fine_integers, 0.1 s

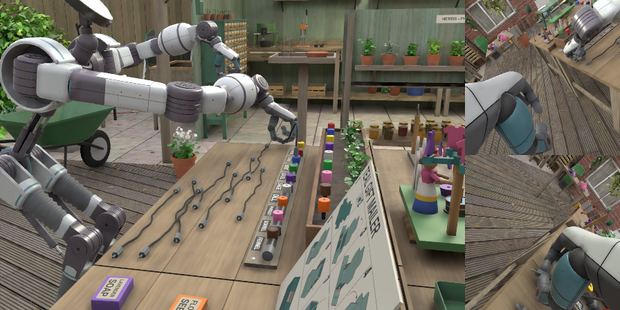R 841 289 17, 6 -22 -97, 96 28 0, 0, tips 24 42 133, 27 70 136, 9 54 86. L 541 597 233, -1 0 -100, -98 18 0, 9, tips 24 -37 133, 26 -79 136, 9 -54 93. Base. Camera 1034 -1515 499, -21 94 -28, 98 22 -1
84105,28866,1747,17718,23572,-2103,0,2408,4236,13341,2740,6984,13576,856,5442,8555,54119,59663,23303,20028,-24123,-12,888,2406,-3739,13338,2598,-7930,13550,871,-5404,9306,0,0,0

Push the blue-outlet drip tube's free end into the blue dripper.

84104,28864,3348,17716,23569,-2114,0,2505,5232,12943,2914,6072,13056,856,5455,8566,54103,59657,23320,20030,-24125,-11,924,2412,-3747,13337,2600,-7968,13603,871,-5409,9322,-2,2,0
